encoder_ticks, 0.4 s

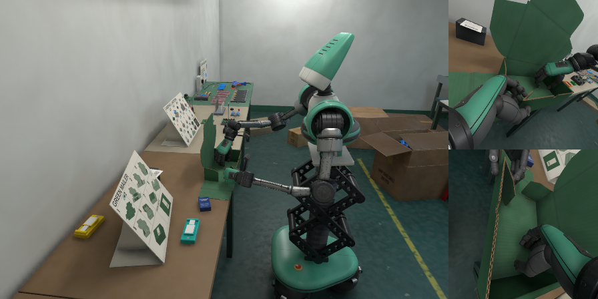R joints 49 24 -50 89 49 -73 -17, 530 -52 23, 0 -20 -98, 51 84 -17, 36, tips 15 22 124, 21 72 126, 4 72 125, -12 73 122, -28 75 109. L joints 3 24 -1 103 83 -58 7, 460 119 55, -13 -88 -45, -99 15 -1, 19, tips 15 -31 123, 21 -67 125, 4 -64 125, -12 -62 122, -28 -64 109. Torso joints 258. Base. Camera 319 1517 824, 13 -90 -41, -99 -14 0
2610,2326,1477,3057,2604,1215,1860,36,15,22,124,21,72,126,4,72,125,-12,73,122,-28,75,109,2084,2319,2032,3218,2996,1384,2127,19,15,-31,123,21,-67,125,4,-64,125,-12,-62,122,-28,-64,109,258,0,0,2048

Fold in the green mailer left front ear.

2611,2318,1469,3038,2598,1215,1857,46,15,21,124,23,94,126,4,73,125,-12,73,122,-28,74,109,2094,2356,2092,3160,3073,1329,2070,49,15,-16,124,21,-83,125,4,-78,125,-12,-79,122,-29,-80,109,257,0,0,2048
